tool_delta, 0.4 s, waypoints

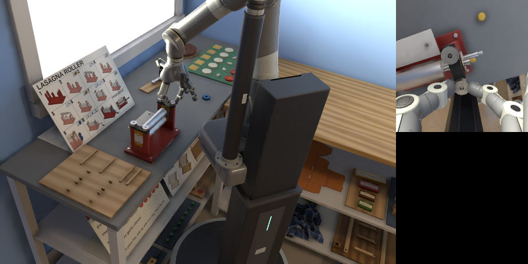R -39 847 1279, -1 100 -2, 74 2 68, 17, tips 0 -22 175, 30 106 172, 0 19 176, -30 98 175. Base. Camera 1870, 5 62 79, 100 -8 0

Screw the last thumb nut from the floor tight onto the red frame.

R501501499500499466507t500496501i500501500m500502500r500500500 B500500500
